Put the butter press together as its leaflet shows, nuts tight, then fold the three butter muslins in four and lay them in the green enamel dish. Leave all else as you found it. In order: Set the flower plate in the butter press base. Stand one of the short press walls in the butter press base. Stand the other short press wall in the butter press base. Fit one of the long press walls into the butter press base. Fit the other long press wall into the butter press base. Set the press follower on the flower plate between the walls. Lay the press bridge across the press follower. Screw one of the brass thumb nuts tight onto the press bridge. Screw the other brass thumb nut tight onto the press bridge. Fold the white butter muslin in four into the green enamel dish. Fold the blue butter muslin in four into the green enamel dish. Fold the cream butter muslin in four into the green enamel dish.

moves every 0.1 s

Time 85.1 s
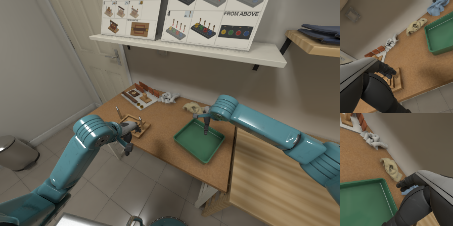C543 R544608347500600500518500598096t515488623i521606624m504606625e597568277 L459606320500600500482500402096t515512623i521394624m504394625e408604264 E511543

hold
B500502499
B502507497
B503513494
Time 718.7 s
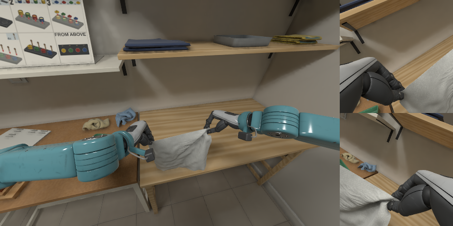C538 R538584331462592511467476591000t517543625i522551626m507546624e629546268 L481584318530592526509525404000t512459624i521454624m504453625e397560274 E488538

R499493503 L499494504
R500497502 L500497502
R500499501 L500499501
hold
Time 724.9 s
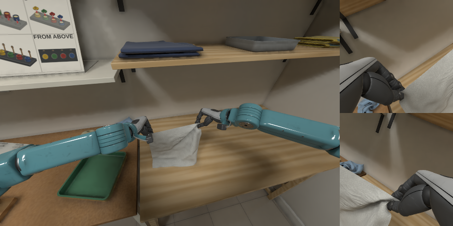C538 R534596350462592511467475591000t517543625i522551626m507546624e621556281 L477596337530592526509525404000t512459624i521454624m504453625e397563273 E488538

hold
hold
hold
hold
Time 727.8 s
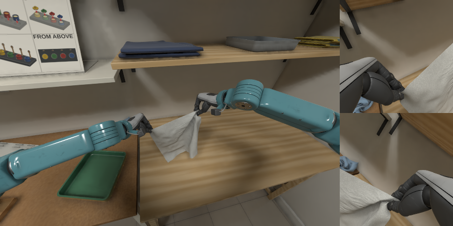C538 R531578352480596519462474589000t517543625i522551626m507546624e615553290 L476593340545585526513523404000t512459624i521455624m504453625e393566269 E488538

hold
hold
hold
hold
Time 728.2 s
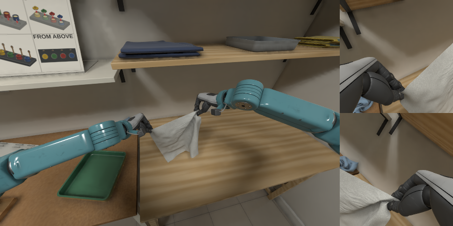C538 R531578352480596519462474589000t517543625i522551626m507546624e615553290 L476593340545585526513523404000t512459624i521455624m504453625e393566269 E488538

hold
hold
hold
hold
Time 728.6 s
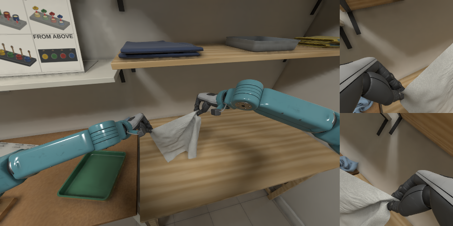C538 R531578352480596519462474589000t517543625i522551626m507546624e615553290 L476593340545585526513523404000t512459624i521455624m504453625e393566269 E488538

hold
hold
hold
hold
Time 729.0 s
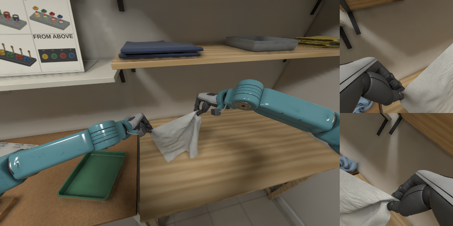C538 R531578352480596519462474589000t517543625i522551626m507546624e615553290 L476593340545585526513523404000t512459624i521455624m504453625e393566269 E488538

hold
hold
hold
hold
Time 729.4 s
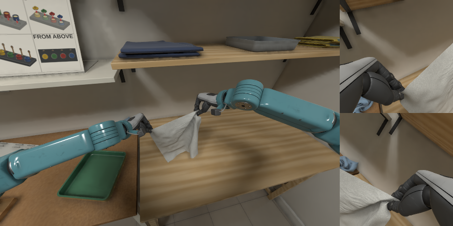C538 R531578352480596519462474589000t517543625i522551626m507546624e615553290 L476593340545585526513523404000t512459624i521455624m504453625e393566269 E488538

hold
hold
hold
hold
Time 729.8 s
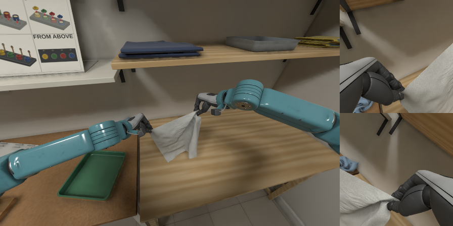C538 R531578352480596519462474589000t517543625i522551626m507546624e615553290 L476593340545585526513523404000t512459624i521455624m504453625e393566269 E488538

hold
hold
hold
hold
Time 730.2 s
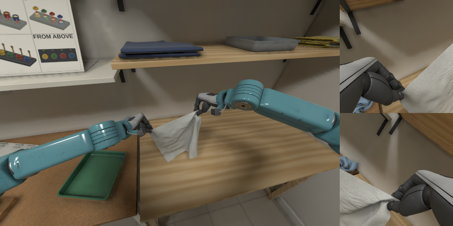C538 R531578352480596519462474589000t517543625i522551626m507546624e615553290 L476593340545585526513523404000t512459624i521455624m504453625e393566269 E488538

hold
hold
hold
hold
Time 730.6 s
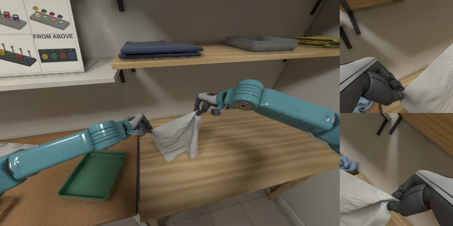C538 R531578352480596519462474589000t517543625i522551626m507546624e615553290 L476593340545585526513523404000t512459624i521455624m504453625e393566269 E488538

hold
L500499500
R500499499500500501500 L500497499
R501499497499500502500 L501494497500500501500
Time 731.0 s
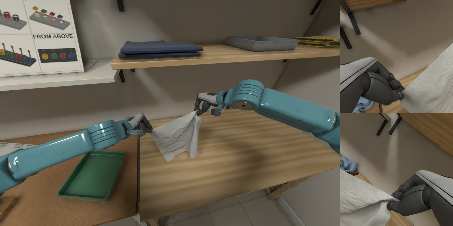C538 R531578352479596519463474589000t517543625i522551626m507546624e615553290 L476593340545586526513523404000t512459624i521455624m504453625e393566269 E488538

R503498495499500502500 L501490495500500503500
R504498493499500503500 L502486493500500504500
R505498492498500504500 L502483491500500505500
R506498490498500504500 L503482489500500505500e502485507
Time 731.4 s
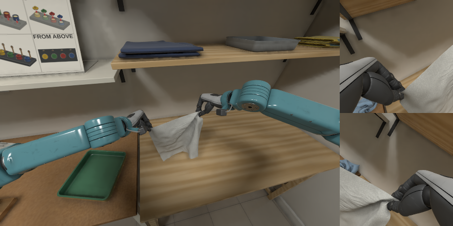C538 R533577349475595517464474590000t517543625i522551626m507546624e617552287 L477587337539588526511524404000t512459624i521454624m504453625e394562271 E488538

R506497489498500504500 L503482488500500505500e502484507
R505498488498500504500 L504483487500500505500
R504499487497500505500 L504484487500500505500
R505499487497500505500 L503485486499500506500
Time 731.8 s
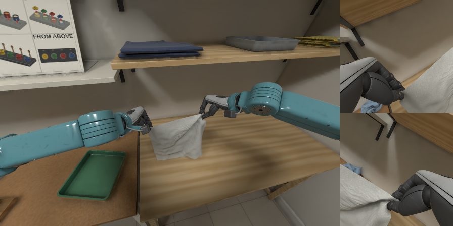C538 R534576343468594514466475591000t517543625i522551626m507546624e622550281 L478579331533591526510525404000t512459624i521454624m504453625e395556274 E488538

R505499487498500505500 L503486486499500505500
R504500486498500505500 L504487485500500504500
R504501484497500505500 L504487485500500504500
R504500484497500505500 L504487483500500504500
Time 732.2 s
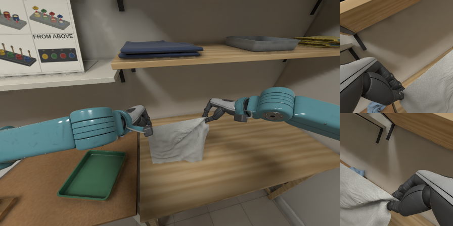C538 R536576337462592511468476592000t517543625i522551626m507546624e626548275 L480574325527593526508525404000t512459624i521454624m504453625e397552276 E488538

R505500483498500505500 L504488483500500504500
R505501483498499505500 L504490482500500504500e507486506
R504501484498500504500 L504491483499500504500
R503502485498500504500 L503492485499500503500
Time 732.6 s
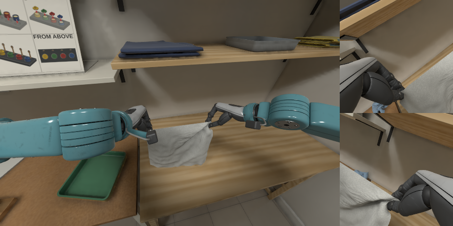C538 R538577330456589509469476592000t517542625i522551626m507546624e629543267 L481570317522594526507525403000t512459624i521454624m504453625e400546279 E488538

R503501489498500503500 L502494489500500502500
R502501493499500502500 L502496492
R501500496
L500500499499500501500
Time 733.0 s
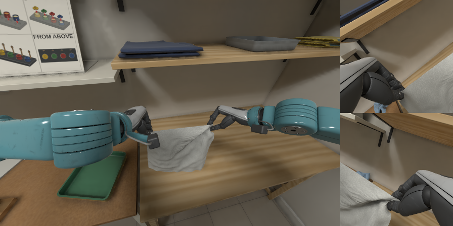C538 R538577327454588508470476592000t517542625i522551626m507546624e631541263 L482568315521594526507525404000t512459624i521454624m504453625e401545280 E488538

R500500500
hold
hold
hold
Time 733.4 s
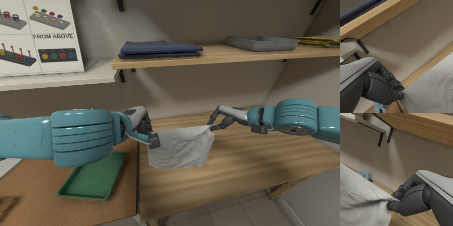C538 R538577327454588508470476592000t517542625i522551626m507546624e631541263 L482568314520595526506525403000t512459624i521454624m504453625e402545280 E488538

hold
hold
hold
hold
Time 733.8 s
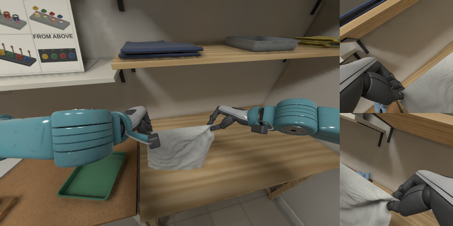C538 R538577327454588508470476592000t517542625i522551626m507546624e631541263 L482568314520595526506525403000t512459624i521454624m504453625e402545280 E488538

hold
hold
hold
hold
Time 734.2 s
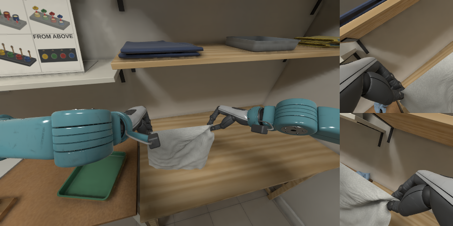C538 R538577327454588508470476592000t517542625i522551626m507546624e631541263 L482568314520595526506525403000t512459624i521454624m504453625e402545280 E488538

hold
hold
hold
hold
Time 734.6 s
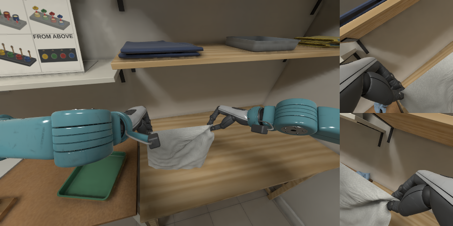C538 R538577327454588508470476592000t517542625i522551626m507546624e631541263 L482568314520595526506525403000t512459624i521454624m504453625e402545280 E488538

hold
hold
hold
hold
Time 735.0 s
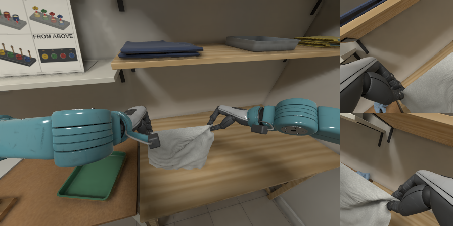C538 R538577327454588508470476592000t517542625i522551626m507546624e631541263 L482568314520595526506525403000t512459624i521454624m504453625e402545280 E488538

hold
hold
hold
hold
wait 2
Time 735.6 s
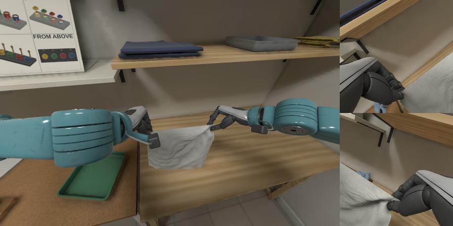C538 R538577327454588508470476592000t517542625i522551626m507546624e631541263 L482568314520595526506525403000t512459624i521454624m504453625e402545280 E488538

hold
hold
hold
hold
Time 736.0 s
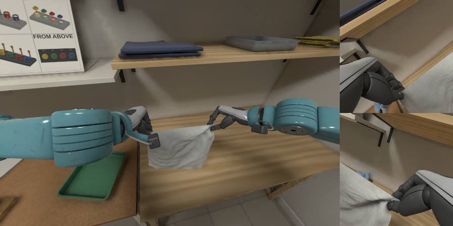C538 R538577327454588508470476592000t517542625i522551626m507546624e631541263 L482568314520595526506525403000t512459624i521454624m504453625e402545280 E488538

hold
hold
hold
hold
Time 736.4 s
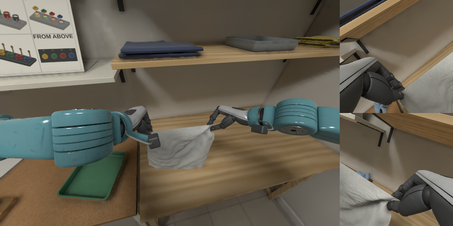C538 R538577327454588508470476592000t517542625i522551626m507546624e631541263 L482568314520595526506525403000t512459624i521454624m504453625e402545280 E488538

hold
hold
hold
hold
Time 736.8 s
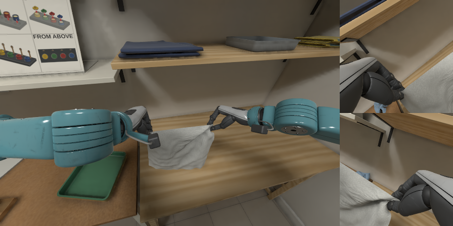C538 R538577327454588508470476592000t517542625i522551626m507546624e631541263 L482568314520595526506525403000t512459624i521454624m504453625e402545280 E488538

hold
hold
hold
hold
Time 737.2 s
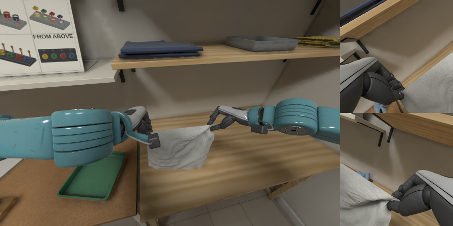C538 R538577327454588508470476592000t517542625i522551626m507546624e631541263 L482568314520595526506525403000t512459624i521454624m504453625e402545280 E488538

hold
hold
hold
hold
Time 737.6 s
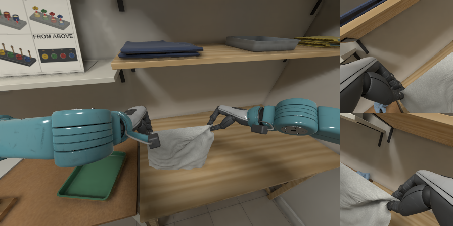C538 R538577327454588508470476592000t517542625i522551626m507546624e631541263 L482568314520595526506525403000t512459624i521454624m504453625e402545280 E488538

hold
hold
hold
hold
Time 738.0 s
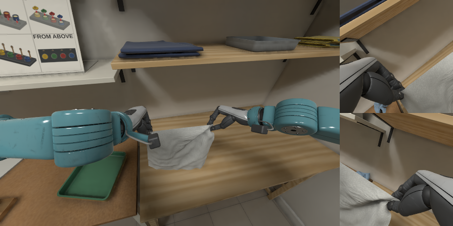C538 R538577327454588508470476592000t517542625i522551626m507546624e631541263 L482568314520595526506525403000t512459624i521454624m504453625e402545280 E488538

hold
hold
hold
hold
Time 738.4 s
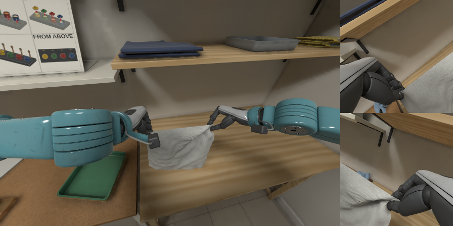C538 R538577327454588508470476592000t517542625i522551626m507546624e631541263 L481568314520595526506525403000t512459624i521454624m504453625e402545280 E488538

hold
hold
hold
R500500503 L499500504
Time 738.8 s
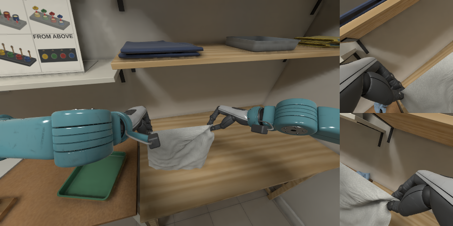C538 R538577327454588508470476592000t517542625i522551626m507546624e631541263 L482568315520595526506525403000t512459624i521454624m504453625e402545280 E488538

R499500508 L498500508
R497501513 L497501513
R496501517 L497501516501500499500
R495501520 L496501520
